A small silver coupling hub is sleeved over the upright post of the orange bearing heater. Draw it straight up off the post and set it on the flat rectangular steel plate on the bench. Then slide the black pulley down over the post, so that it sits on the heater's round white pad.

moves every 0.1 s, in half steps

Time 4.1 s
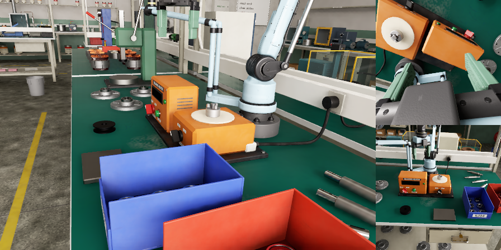C520 R493512458500600500415500553094

R500500500500500500495
R507508493
R519522482500500500484
R535540467
R547554453500500500472
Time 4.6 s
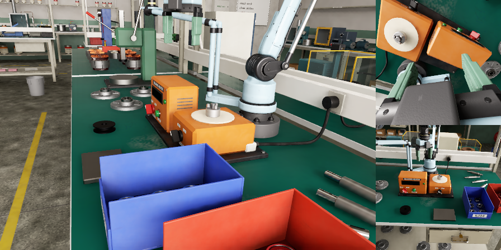C520 R498517454500600500415500553075

R556566446
R560572441499500499490
R562572443
R562572443
R559574446
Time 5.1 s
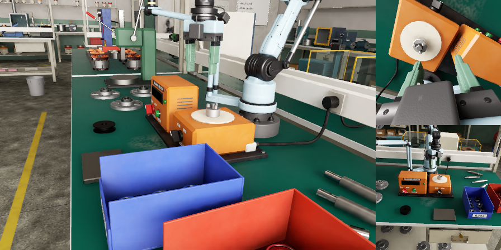C520 R512535440500600500415500553058

R555574450
R543566461
R528552474
R512534487
R504514496
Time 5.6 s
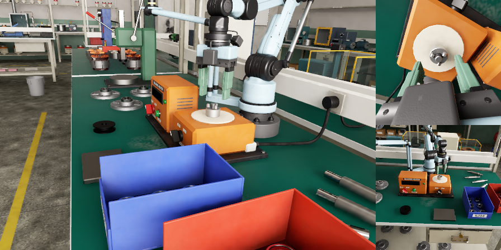C520 R520548432500600500415500553058

R501504499500500500500
hold
R500500500
R499504501
R499522501
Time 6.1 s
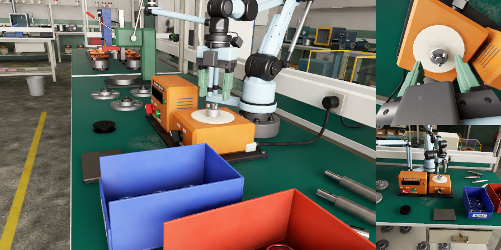C520 R520549432500600500415500553058

R497542500
R497554500
R500550500500500500468
R500534500
hold
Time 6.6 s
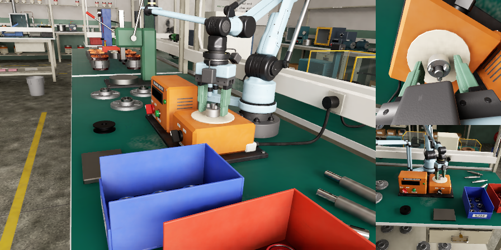C520 R520559432500600500415500553056

R500504500
hold
hold
R500482500
R500460500
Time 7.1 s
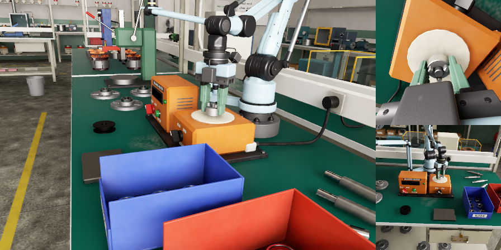C520 R520558432500600500415500553038

R500438500
R499430499
R491432495
R478444489
R456464477
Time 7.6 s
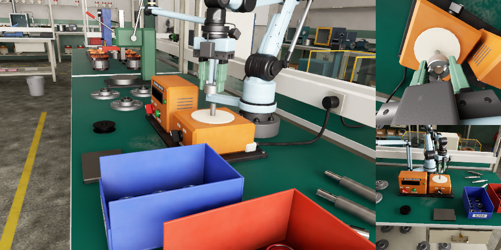C520 R517542431500600500415500553038

R433486464
R415512454
R406534449
R402546448
R402552448
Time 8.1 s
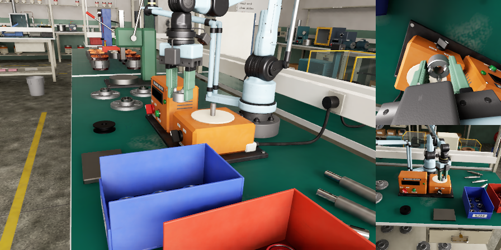C520 R495548419501600500415500553038

R402554448
R402556448
R402556448
R405558447
R408560450
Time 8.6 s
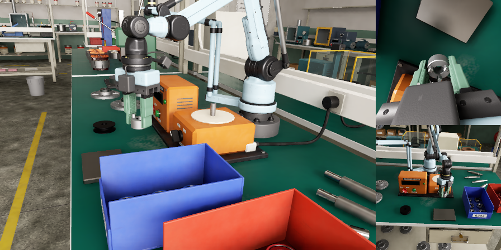C520 R471562407501600500415500553038

R409562451
R417564455
R430562462
R452552473
R474538485
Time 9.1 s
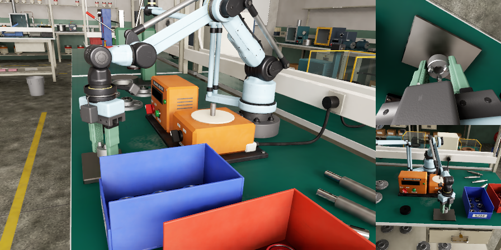C520 R454577398500600500415500553038

R490522494
hold
R500500500
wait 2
R500502500
R500506500
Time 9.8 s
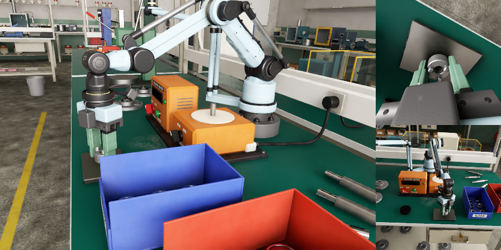C520 R453579398500600500415500553038

R500510500
R500512500
R500512500
R500512500
R500500500500500500516
hold
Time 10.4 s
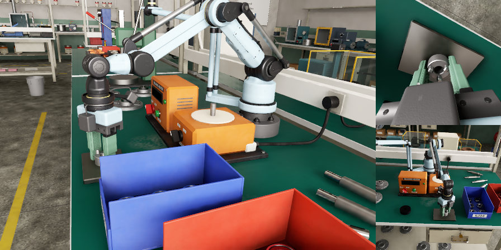C520 R453581398500600500415500553038

hold
hold
hold
hold
R500478500
R499456504500500500532
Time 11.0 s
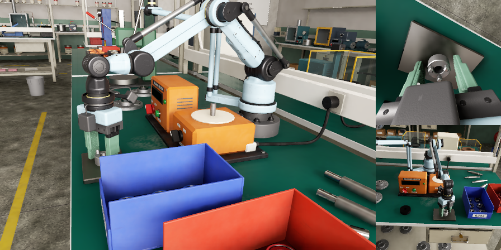C520 R453580398500600500415500553054

R493438523
R484434550
R476450578
R470470597
R468488605
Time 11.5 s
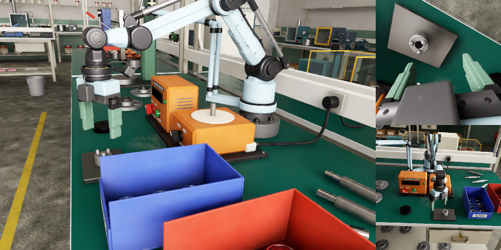C520 R450567409500600500415500553086

R468496608
R468504611
R468508608
R468512608
R468514608
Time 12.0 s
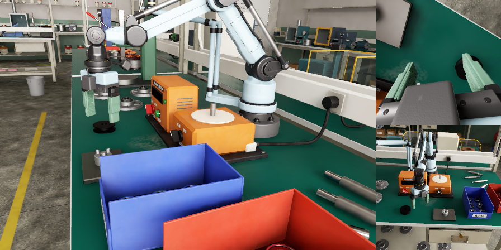C520 R442567436500600500415500553086

R470520602
R471526595
R481530569
R490530542
R495520517
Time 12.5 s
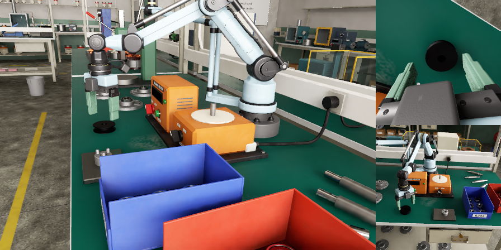C520 R436573458500600500415500553086

R497510506
hold
hold
hold
hold
R499516501
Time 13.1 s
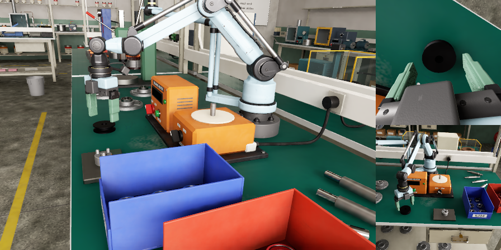C520 R436575459500600500415500553086

R499534501
R499546501
R500542500500500500471
R500528500
R500514500
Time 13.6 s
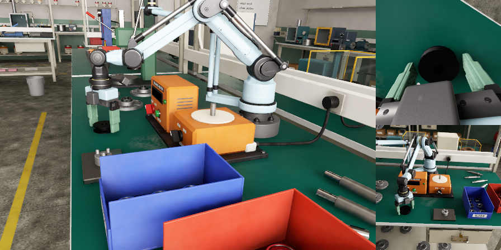C520 R436584460500600500415500553085

hold
hold
hold
R507478493
R517456483
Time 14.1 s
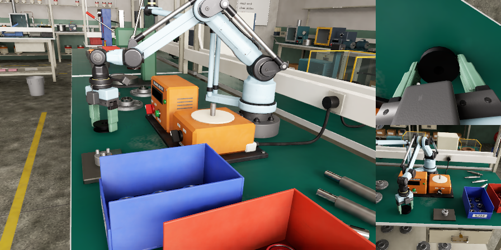C520 R436584459500600500415500553069

R538438464
R558432447
R576436436
R587444436
R593450438
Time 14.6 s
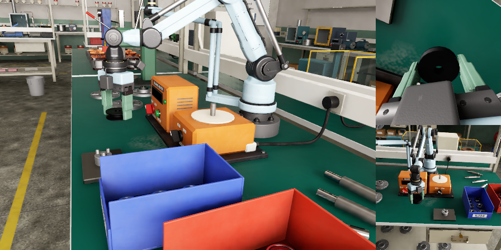C520 R453568445500600500415500553069

R599452441
R602456446
R605458451
R608458457
R609458465
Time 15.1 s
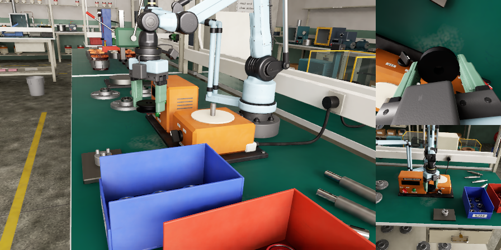C520 R478557432499600500415499553069

R612460474
R615460482
R617462492
R616466502
R610476512
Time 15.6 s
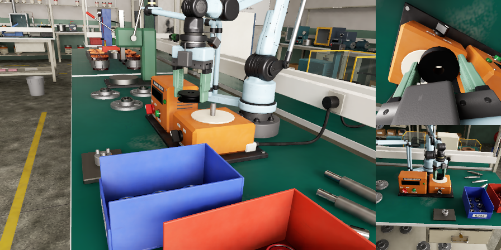C520 R504549429499600500415499553069

R597486517
R570502517
R542512513
R517510508
hold
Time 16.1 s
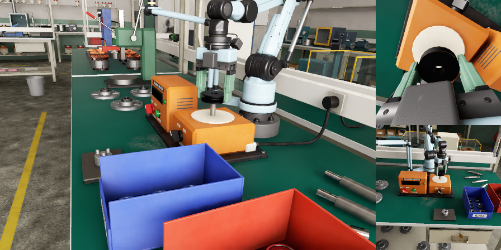C520 R520550432500600500415500553069

hold
R499498499
hold
R500500500
R499504501
R499508501
R497510500
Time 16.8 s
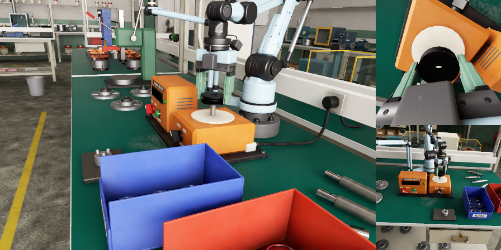C520 R520551432500600500415500553069

R500510500
R500510500
R500510500
R500510500
R500510500
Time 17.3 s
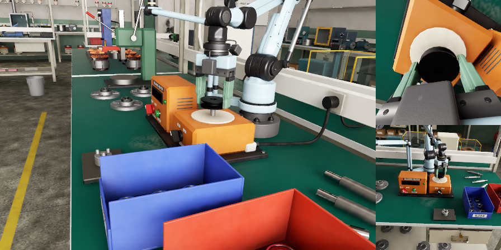C520 R520554432500600500415500553069

R500510500
R500510500
R500508500
R500508500
R500510500
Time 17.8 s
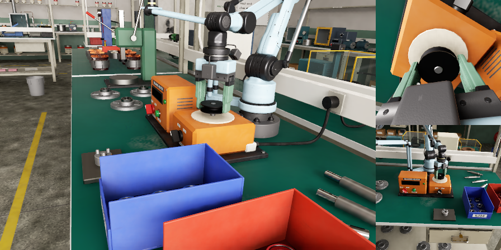C520 R520557432500600500415500553069

R500510500
R500510500
R500510500
R500510500
R500506500
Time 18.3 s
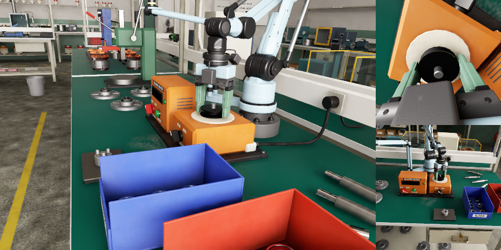C520 R520560432500600500415500553069

R500502500
hold
hold
R500498500
hold
hold
hold
R500500500500500500517
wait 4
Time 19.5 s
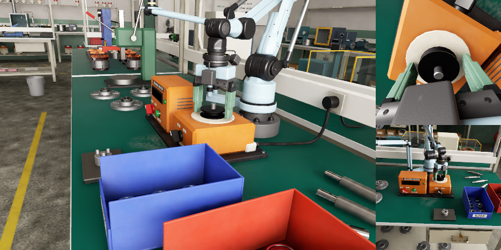C520 R520560432500600500415500553086

hold
R500492500
R500474500
R500450500
R499426499
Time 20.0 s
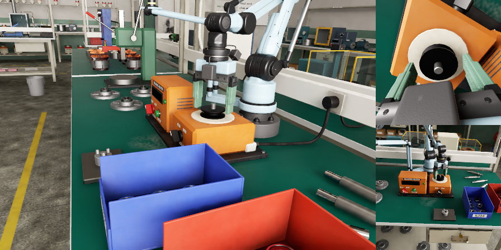C520 R520555432500600500415500553086

R500418500
R500430500
R500452500
R500476500
hold
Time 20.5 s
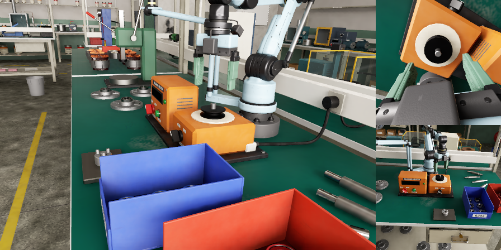C520 R520541432500600500415500553086

hold
hold
hold
hold
hold
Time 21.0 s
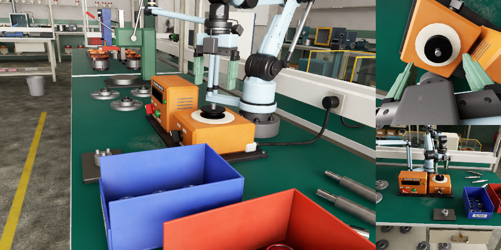C520 R520541432500600500415500553086

hold
hold
hold
hold
hold
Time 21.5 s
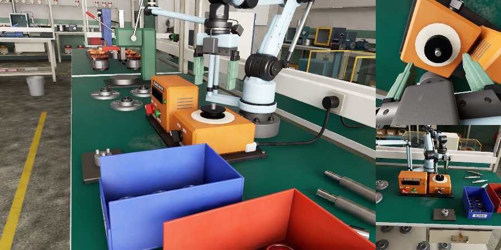C520 R520541432500600500415500553086

done
